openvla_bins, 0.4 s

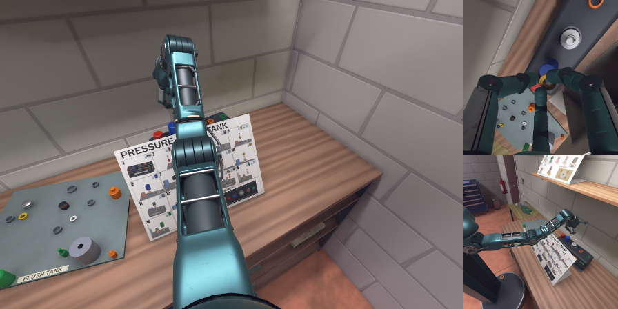R -203 -183 709, -17 50 85, 53 77 -35, 16, tips 0 -12 149, 15 9 152, -16 9 151. Base. Camera 651, 0 -71 -70

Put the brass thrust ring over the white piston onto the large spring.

165 130 150 128 140 141 2 128 128 128 128 128 128 128 128 128 128 128 128
